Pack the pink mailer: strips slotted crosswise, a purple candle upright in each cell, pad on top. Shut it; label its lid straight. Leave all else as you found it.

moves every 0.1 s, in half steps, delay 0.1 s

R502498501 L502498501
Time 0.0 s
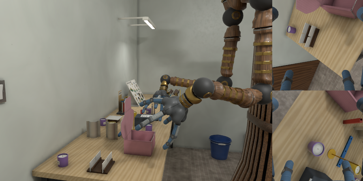C508 R542593621475579444406495534195t500390679i609500679m500609679r391500679e658540627 L523572488437565542563512577195t500610679i610500679m500390679r390500679e657540510

hold
Re497508501 Le496508498
Re497516501 L503498499e496516498
R503496499e496522498 L503496499e494522498
Re496526500 Le493528495
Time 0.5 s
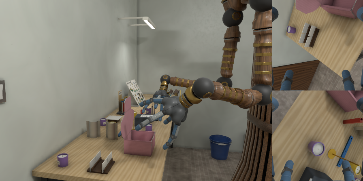C508 R542593621475579444406495534195t500390679i609500679m500609679r391500679e658542627 L523572488437565542563512577195t500610679i610500679m500390679r390500679e657542510

R502498501e495532502 Le493534495
Re493536501 Le491538496
Re491538501 Le489540495
Re489540500 L502498501e490542494
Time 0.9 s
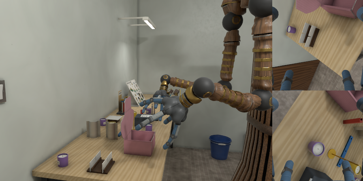C508 R542593621475579444406495534195t500390679i609500679m500609679r391500679e658551627 L523572488437565542563512577195t500610679i610500679m500390679r390500679e655551509

Re489540500 Le488542493
Re488540502 Le486542492
Re488538502 Le486540492
Re488534502 Le488536493
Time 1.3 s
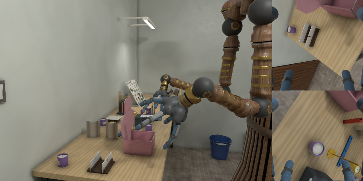C508 R543593621475579444406495534195t500390679i609500679m500609679r391500679e656560627 L523572488437565542563512577195t500610679i610500679m500390679r390500679e653560508

R502500501e488528502 L502500501e490530494
Re491522501 Le491524496
hold
Re496508500 Le494510498
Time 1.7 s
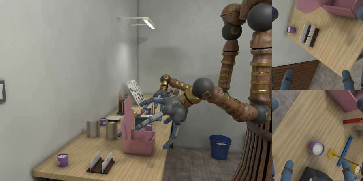C508 R542593621475579444406495534195t500390679i609500679m500609679r391500679e655564627 L523572488437565542563512577195t500610679i610500679m500390679r390500679e651565507

hold
hold
hold
hold
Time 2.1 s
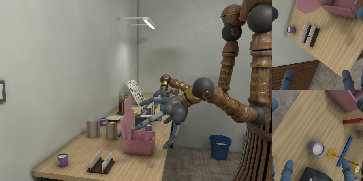C508 R542593621475579444406495534195t500390679i609500679m500609679r391500679e655565627 L523572488437565542563512577195t500610679i610500679m500390679r390500679e651565507

R502482501
R502460501
R500436500
R501424498
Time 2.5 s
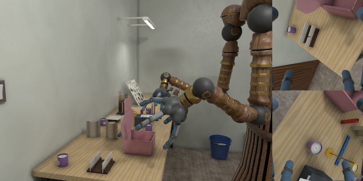C508 R542585621475579444406495534195t500390679i609500679m500609679r391500679e652565627 L523572488437565542563512577195t500610679i610500679m500390679r390500679e651565507

R503438499
R502462501
R502474501
R502476501
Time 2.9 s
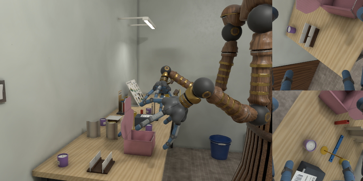C508 R542575621475579444406495534195t500390679i609500679m500609679r391500679e649564628 L523572488437565542563512577195t500610679i610500679m500390679r390500679e651565507

R502476501
R502476501
R503474499
R503474499e490498513
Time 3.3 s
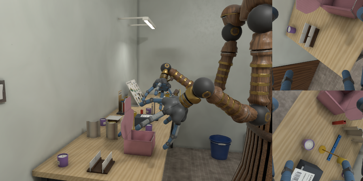C508 R542570621475579444406495534195t500390679i609500679m500609679r391500679e645564628 L523572488437565542563512577195t500610679i610500679m500390679r390500679e651565507

R500478500e493498521
R501480503e494498524
R502482501e497498523
R503484499e498498521
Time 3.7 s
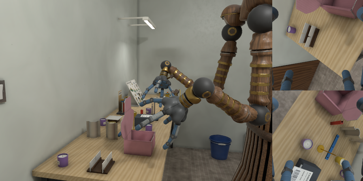C508 R542566621475579444406495534195t500390679i609500679m500609679r391500679e645563632 L523572488437565542563512577195t500610679i610500679m500390679r390500679e651565507

R503484499e496498520
R502484501e496498520
R502484501e496498520
R502484501e497496518
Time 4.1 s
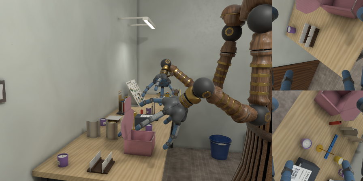C508 R542562621475579444406495534195t500390679i609500679m500609679r391500679e644563636 L523572488437565542563512577195t500610679i610500679m500390679r390500679e651565507

R502484501e495496517
R502484501e495498517
R504482500e494498519
R504476500e492494525
